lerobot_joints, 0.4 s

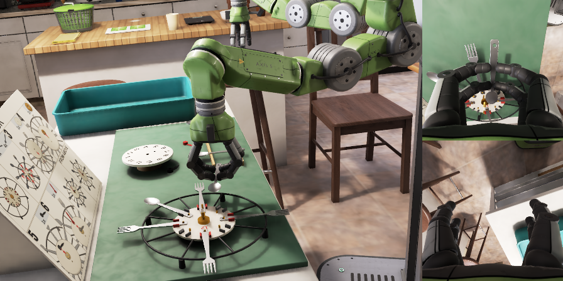R joints 32 18 64 36 105 165 -17, 516 -465 985, 0 0 -100, 0 100 0, 126, tips 18 -74 147, 18 74 147, -18 74 147, -18 -74 147. L joints 37 -18 87 40 54 -139 25, 417 445 890, 0 -1 -100, -99 -15 0, 6, tips 18 12 131, 18 -10 131, -18 -9 131, -18 9 131. Torso joints 684. Base. Camera 170 1389 1362, 24 -90 -37, -97 -23 -8
{"right_j1.pos": 31.7, "right_j2.pos": 18.2, "right_j3.pos": 64.1, "right_j4.pos": 36.1, "right_j5.pos": 104.8, "right_j6.pos": 165.1, "right_j7.pos": -17.0, "right_grip.pos": 100, "right_thumb_x.pos": 18.4, "right_thumb_y.pos": -73.9, "right_thumb_z.pos": 146.7, "right_index_x.pos": 18.4, "right_index_y.pos": 73.7, "right_index_z.pos": 146.7, "right_middle_x.pos": -18.4, "right_middle_y.pos": 73.7, "right_middle_z.pos": 146.7, "right_ring_x.pos": -18.4, "right_ring_y.pos": -73.7, "right_ring_z.pos": 146.7, "left_j1.pos": 36.9, "left_j2.pos": -18.4, "left_j3.pos": 86.6, "left_j4.pos": 39.8, "left_j5.pos": 53.7, "left_j6.pos": -138.7, "left_j7.pos": 24.9, "left_grip.pos": 5, "left_thumb_x.pos": 18.5, "left_thumb_y.pos": 11.6, "left_thumb_z.pos": 130.5, "left_index_x.pos": 18.4, "left_index_y.pos": -10.1, "left_index_z.pos": 130.6, "left_middle_x.pos": -18.4, "left_middle_y.pos": -8.6, "left_middle_z.pos": 130.8, "left_ring_x.pos": -18.4, "left_ring_y.pos": 9.1, "left_ring_z.pos": 131.0, "t1.pos": 684.2, "forward.pos": 0.0, "left.pos": 0.0, "turn_left.pos": 0.0}

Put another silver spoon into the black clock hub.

{"right_j1.pos": 31.7, "right_j2.pos": 18.2, "right_j3.pos": 64.1, "right_j4.pos": 36.1, "right_j5.pos": 104.7, "right_j6.pos": 165.1, "right_j7.pos": -17.0, "right_grip.pos": 100, "right_thumb_x.pos": 18.4, "right_thumb_y.pos": -73.8, "right_thumb_z.pos": 146.7, "right_index_x.pos": 18.4, "right_index_y.pos": 73.6, "right_index_z.pos": 146.7, "right_middle_x.pos": -18.4, "right_middle_y.pos": 73.6, "right_middle_z.pos": 146.7, "right_ring_x.pos": -18.4, "right_ring_y.pos": -73.6, "right_ring_z.pos": 146.7, "left_j1.pos": 51.6, "left_j2.pos": -5.2, "left_j3.pos": 81.2, "left_j4.pos": 28.5, "left_j5.pos": 48.4, "left_j6.pos": -132.2, "left_j7.pos": 41.8, "left_grip.pos": 0, "left_thumb_x.pos": 18.5, "left_thumb_y.pos": 4.1, "left_thumb_z.pos": 126.0, "left_index_x.pos": 18.4, "left_index_y.pos": 2.3, "left_index_z.pos": 123.1, "left_middle_x.pos": -18.4, "left_middle_y.pos": 2.9, "left_middle_z.pos": 123.4, "left_ring_x.pos": -18.4, "left_ring_y.pos": -3.8, "left_ring_z.pos": 123.1, "t1.pos": 684.2, "forward.pos": -0.1, "left.pos": 0.0, "turn_left.pos": 0.0}
